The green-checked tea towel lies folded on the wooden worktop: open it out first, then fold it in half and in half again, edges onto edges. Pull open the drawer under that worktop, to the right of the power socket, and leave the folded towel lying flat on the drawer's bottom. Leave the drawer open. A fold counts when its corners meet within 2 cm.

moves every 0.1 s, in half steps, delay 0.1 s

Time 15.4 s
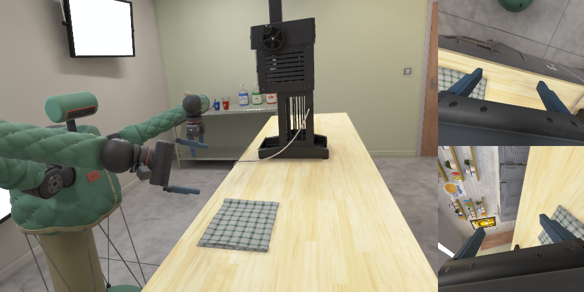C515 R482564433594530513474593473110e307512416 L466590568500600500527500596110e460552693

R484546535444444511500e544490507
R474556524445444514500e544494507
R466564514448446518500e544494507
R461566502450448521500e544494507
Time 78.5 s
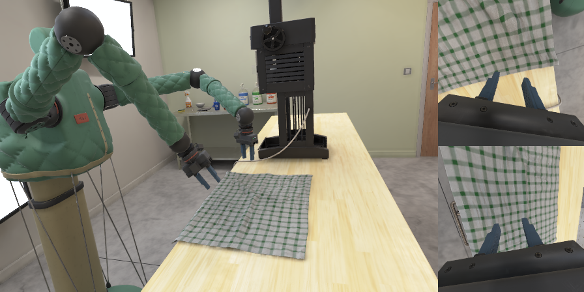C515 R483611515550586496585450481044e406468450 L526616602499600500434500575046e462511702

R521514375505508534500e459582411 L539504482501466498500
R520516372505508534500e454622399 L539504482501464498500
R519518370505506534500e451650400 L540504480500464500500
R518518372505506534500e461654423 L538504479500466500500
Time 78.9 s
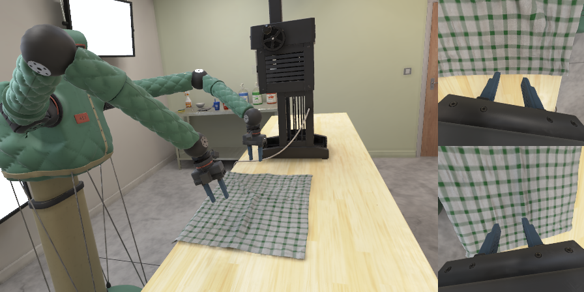C515 R489615488527596497593473474044e394482430 L535617599500600500417500556043e466513695

R519516370505508534500e478636452 L539502482500466500500
R516514380504506531500e501594485 L535504485501468498500
R510506426501504519500e516550504 L523502494499478497500
R504496480 L506498501
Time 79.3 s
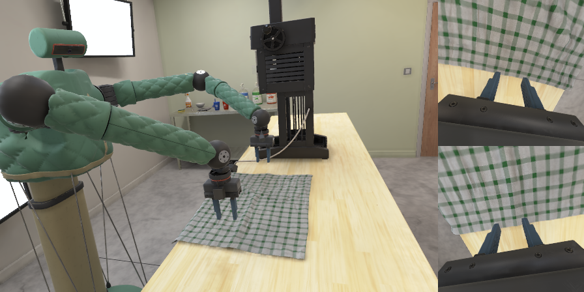C515 R493619461503600500595498469044e386507417 L543619595499600501406499534043e468515687

R498494504
hold
R496496503500500500500
R500498500 L498498499
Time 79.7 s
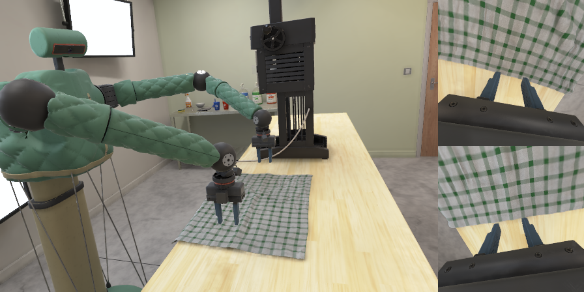C515 R494619458500600500595500469044e385508417 L544619595500600500405500531043e469515687

L500500500
L501500503
hold
hold
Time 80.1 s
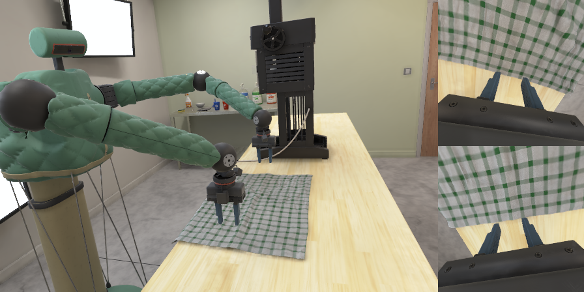C515 R494619458500600500595500469044e386508417 L545619594500600500405500531043e469515687

hold
hold
R498536504 L496538503
R499576506 L498578504e515556463
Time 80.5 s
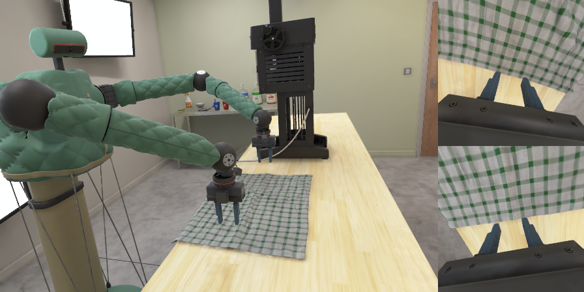C515 R494619458500600500595500469044e386508417 L545619595500600500405500531043e468515687

R499590506 L498594504e515560458
R503572506e537550524 L502572501
R497554505 L496552503e511546467
R496528503e526526518 L496528503
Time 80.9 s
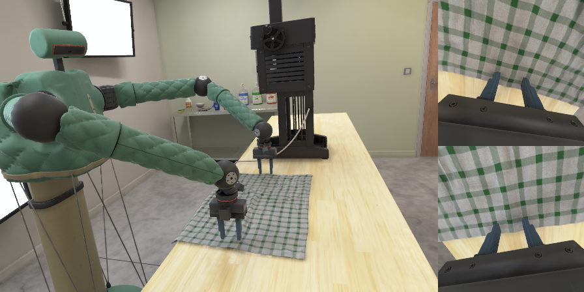C515 R494636459499600500595501469044e390517419 L545636595500600500405500531043e470523683

R491516500 L493516505500500500500e504534480
R496494503 L503498499
L505506496500500500500
hold
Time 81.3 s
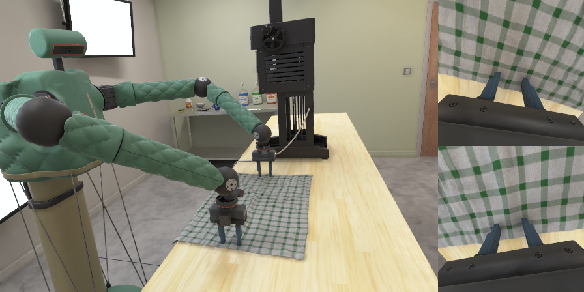C515 R494639460500600500595500469044e391519420 L544638596500600500405500531043e470524683

R498498499
hold
R495494502501500498497
hold
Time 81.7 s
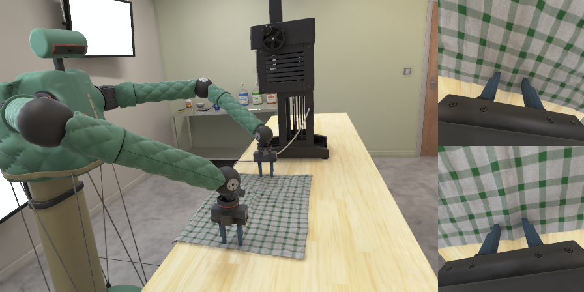C515 R495639459500600500595500469044e391519420 L545639595500600500405500531043e470524682

R497496501
hold
R497502501 L497502501
R497504501 L497506501
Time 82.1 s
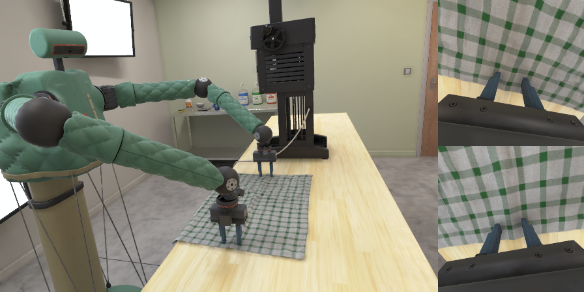C515 R495638460500600501595500469041e391519419 L545638595501600500405501531043e470524683

R497504501 L497504501500500500497
L497504501
hold
hold
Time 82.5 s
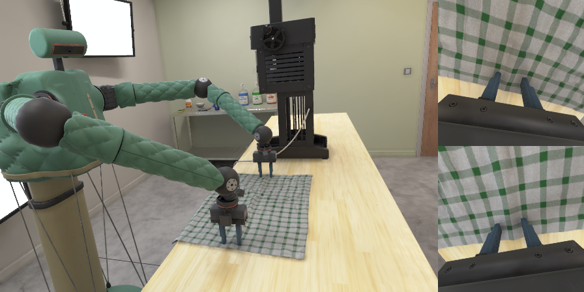C515 R495639460500600500595500469041e391519420 L545639595500600500405500531040e470525682

R497504501500500500490 L499504502500500500490
R497504501500500500490 L499504502500500500490
R497504501500500500490 L499504502500500500490
L499504502500500500490
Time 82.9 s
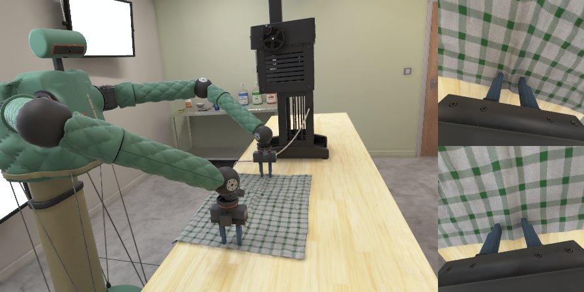C515 R495639460500600500595500469041e391519420 L545639595500600500405500531031e470525682

R496504503500500500490 L497504501498500499490
R496504503498500499490 L496504503498500499490
R496504503498500499490 L496504503500500500491
R497504501500500500490 L498504504500500500494
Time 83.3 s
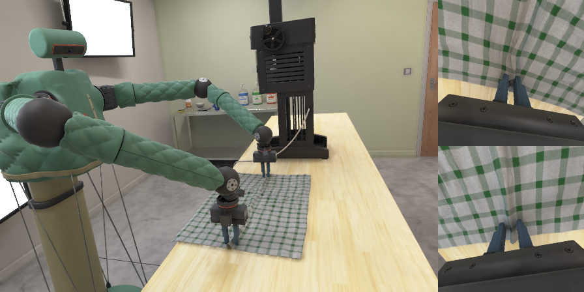C515 R495639460500600500595500468022e391519420 L545639595501600500405501531011e470525682

R497504501500500500490
R497504501500500500494 L496504503
R497504501500500500494
hold
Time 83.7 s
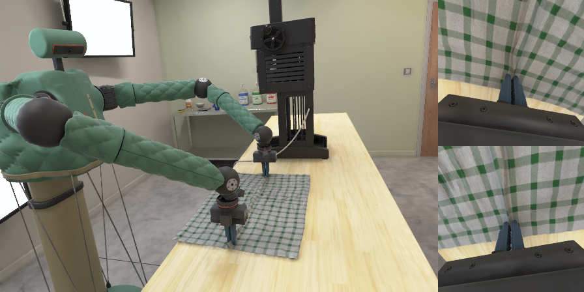C515 R495639460500600500595500468003e391519420 L545639595501600500405501531003e470525682

hold
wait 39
R496482500 L496482503
R496462500 L496460503
R497444501 L499444502
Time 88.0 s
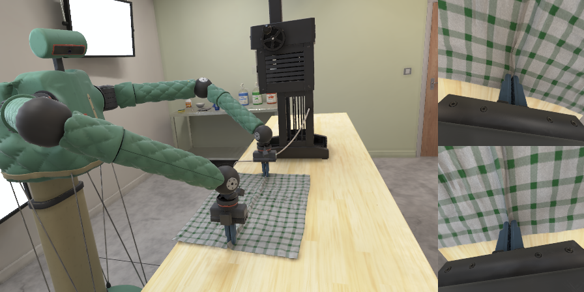C515 R495637459500600500595500468003e391519420 L545637595500600500405501531003e470525683

R496444503 L495446502
R496460503 L495462502e506492480
R496484503e519502515
Re521508516
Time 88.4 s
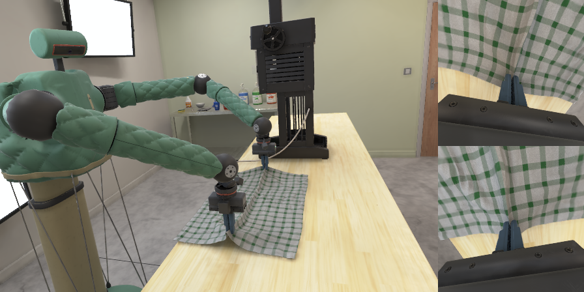C515 R494628460500600500595500468003e388514418 L544628595501600499405501531003e469520685

hold
hold
hold
R496496503
